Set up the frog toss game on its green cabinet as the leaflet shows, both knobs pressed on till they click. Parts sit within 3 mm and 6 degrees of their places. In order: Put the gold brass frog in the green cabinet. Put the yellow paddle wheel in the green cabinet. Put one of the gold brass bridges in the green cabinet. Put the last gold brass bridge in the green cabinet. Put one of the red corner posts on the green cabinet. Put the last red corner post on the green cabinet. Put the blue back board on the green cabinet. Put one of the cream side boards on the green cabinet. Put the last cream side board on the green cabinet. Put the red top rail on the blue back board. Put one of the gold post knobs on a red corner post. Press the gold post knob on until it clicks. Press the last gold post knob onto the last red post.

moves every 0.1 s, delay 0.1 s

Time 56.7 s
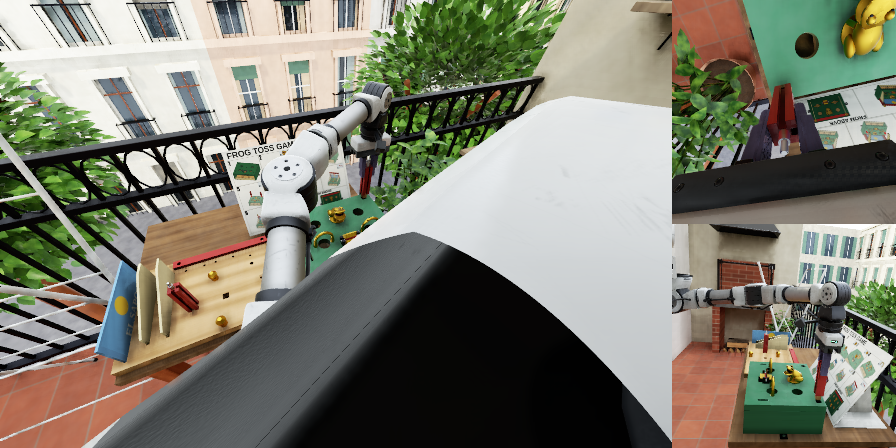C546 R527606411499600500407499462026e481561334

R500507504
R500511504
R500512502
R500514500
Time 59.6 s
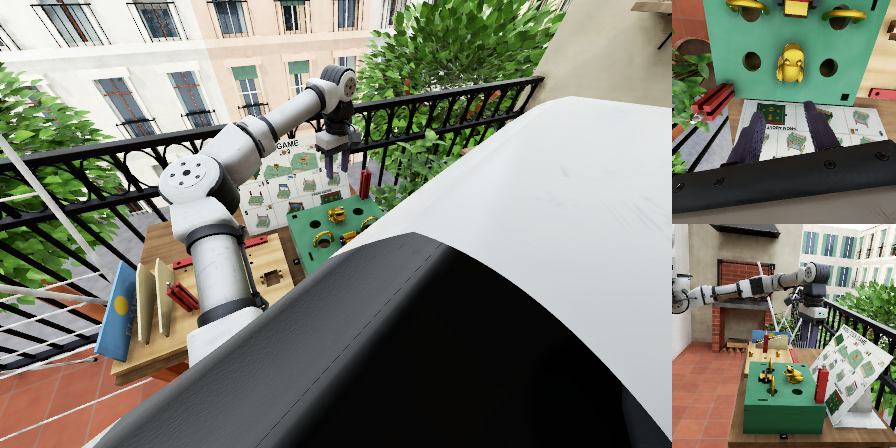C546 R498594390499600500428500431046e443555320

R453506465500483500500
R454506465499484500500
R454507465499484500500
R453508465499483500500
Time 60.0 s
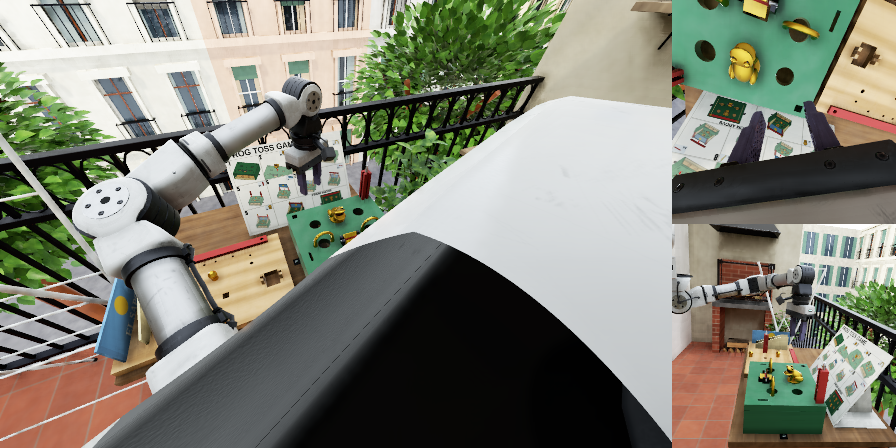C546 R480597376499600500445500416046e425556305

R453507465500483500500
R454506466500483500500
R454506466500483500500
R454507465499483500500
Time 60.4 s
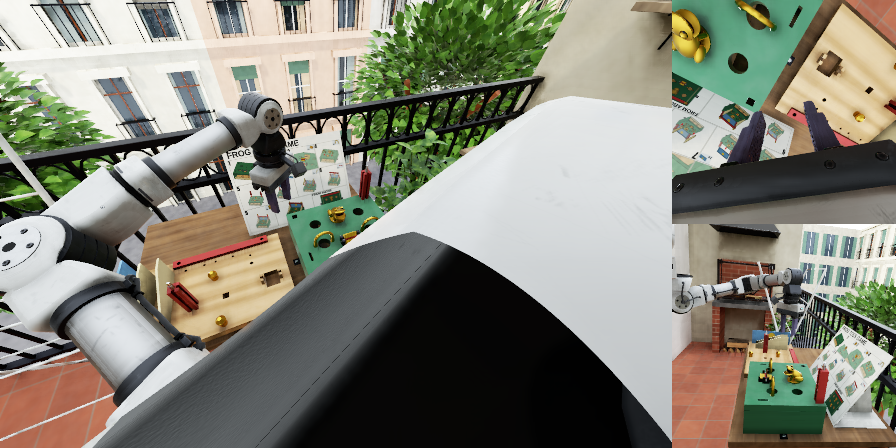C546 R461600362499600501466500406046e412557287

R453507465499484500500
R454506465499484500500
R454506466500484500500
R454507466500483500500
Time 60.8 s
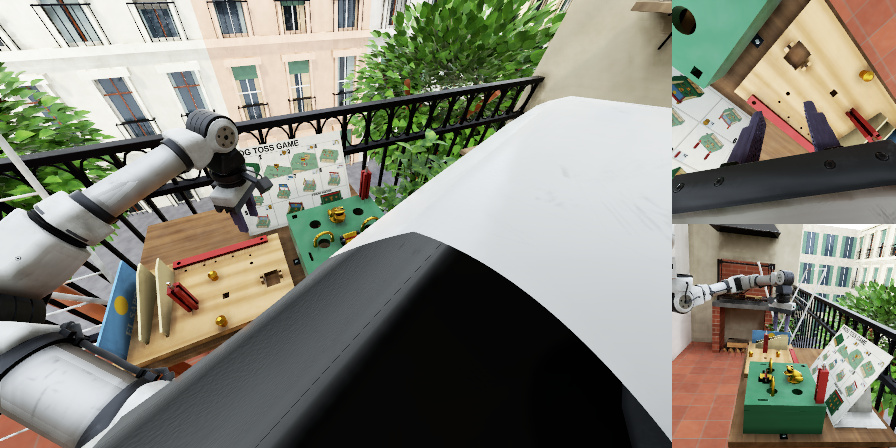C546 R442602348499600500489500401046e404559267

R454507466500483500500
R454506465500483500500
R454506465500484500500
R453507466500484500500
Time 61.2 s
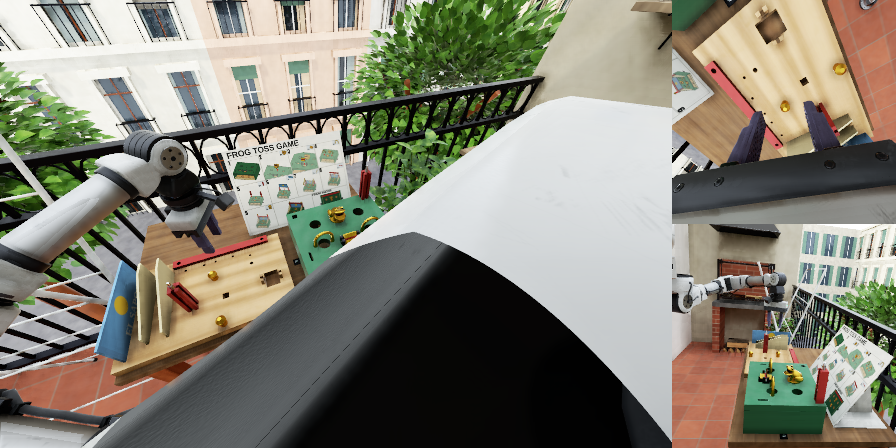C546 R424605334499600500512500401046e401561246

R454507466499484500500
R457508468499484500500
R462509471500486500500
R473514480500490500500
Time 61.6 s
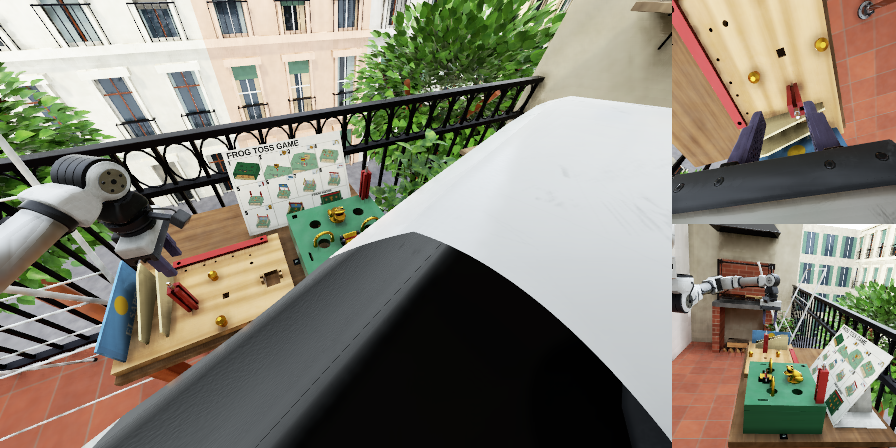C546 R406608321500600500533500406046e402564231

R485518489500495501500
R495514497
hold
R500500500500500500500
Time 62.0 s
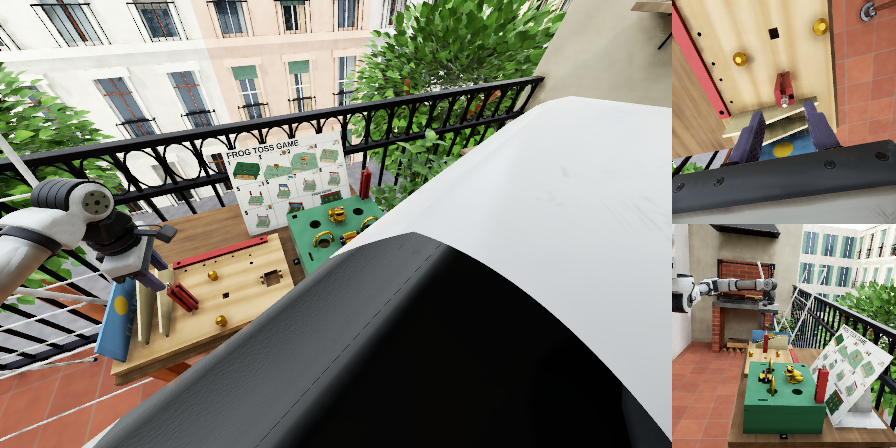C546 R402613318499600500537500407046e402566227

hold
hold
R500508500500499500500
R501516499
R501526499
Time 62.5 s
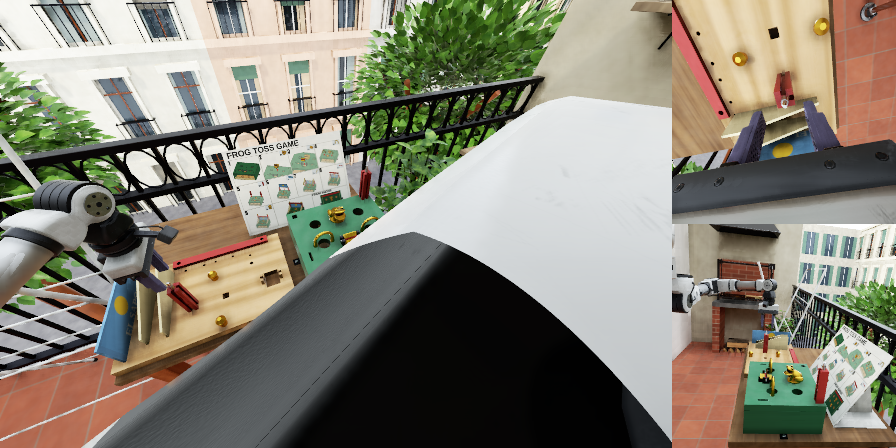C546 R402616318499600500538500408046e402568227

R500530500e499518500
R500531500
R501529501
R500523500
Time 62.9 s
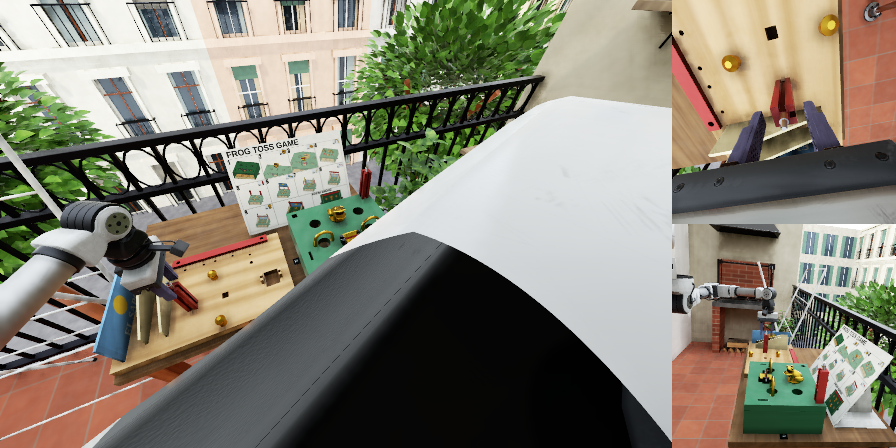C546 R402628317499600500538500408046e402573227

R501517500
R500509500
hold
hold
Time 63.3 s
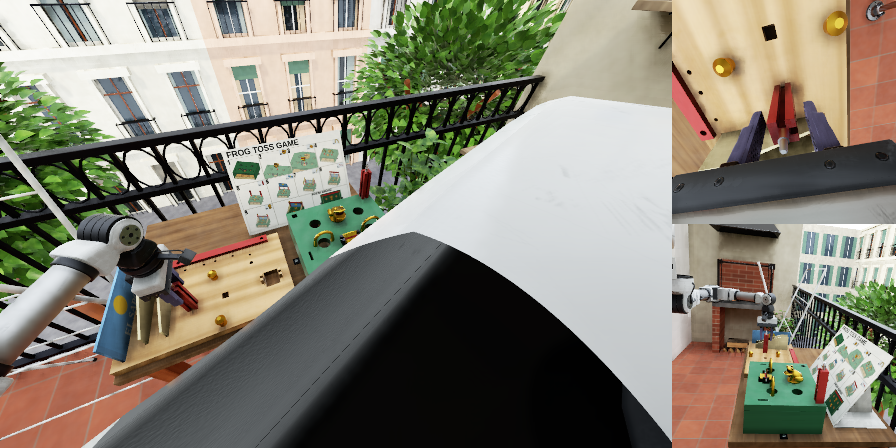C546 R403632318499600500538500408046e401576227

R500500500500500499460
R500500500500500499460
R500500500500500500460
hold
hold
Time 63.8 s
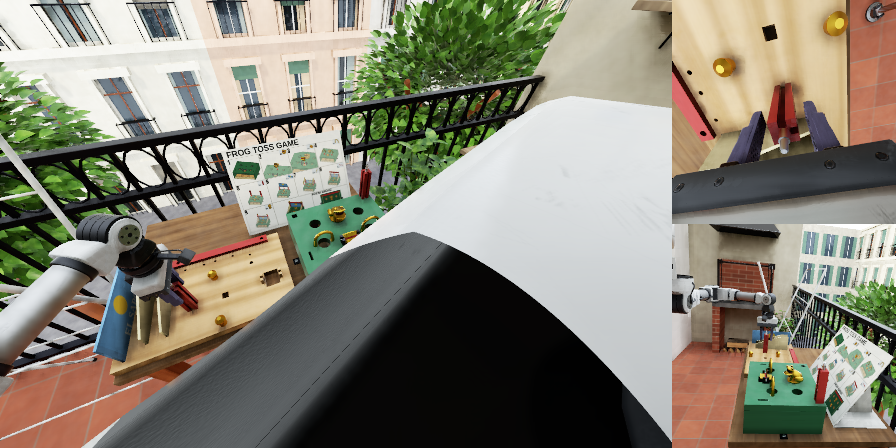C546 R403632318499600500538500408037e402576227

R500500500500500500470
hold
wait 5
R500490500
R501479501
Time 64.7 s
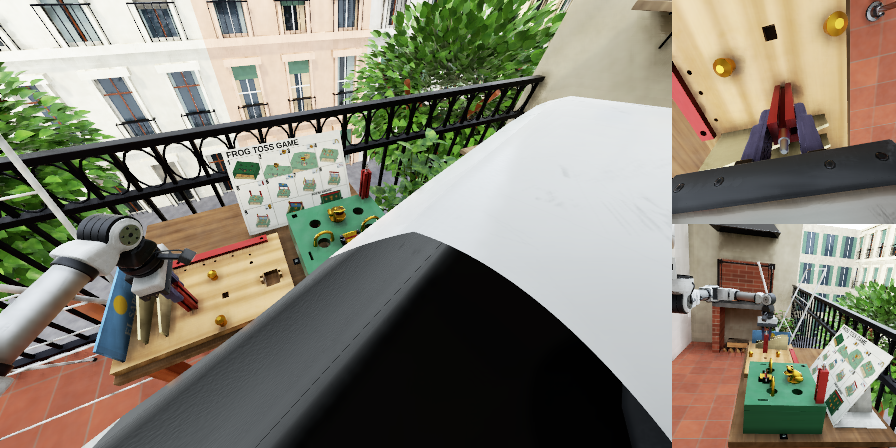C546 R403632318499600500538500408026e402575227

R505471506
R512472514
R523477525
R533483534
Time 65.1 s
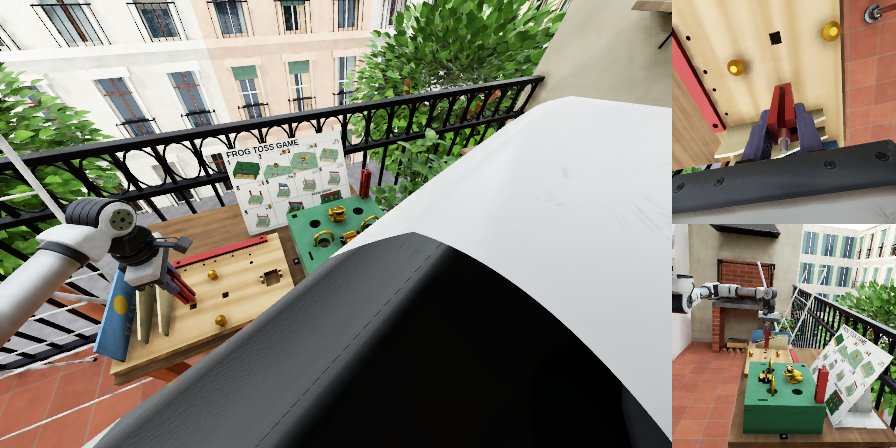C546 R406621321499600500538500408026e401569233

R538486540
R539487542e499494549
R539486542
R539487541
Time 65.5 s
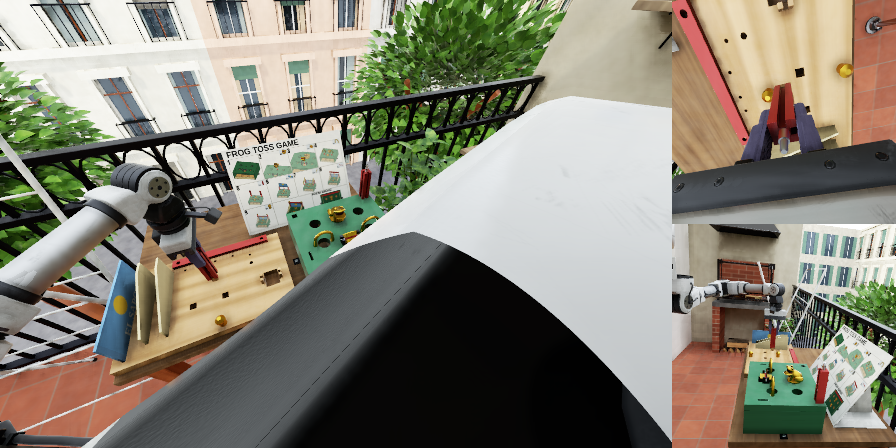C546 R421616337499600500538500408026e400567252

R539487541
R539486541
R539486541
R538487541
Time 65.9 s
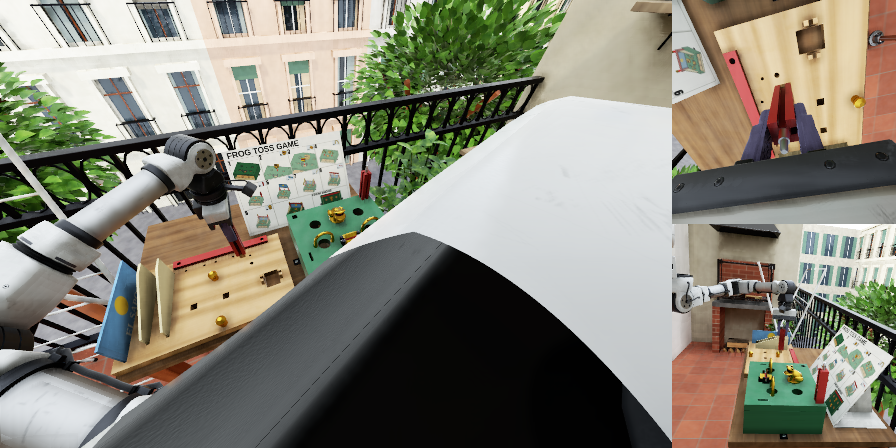C546 R437611354499600500538500408026e405562272

R539487542
R539487542
R539487541
R538487540
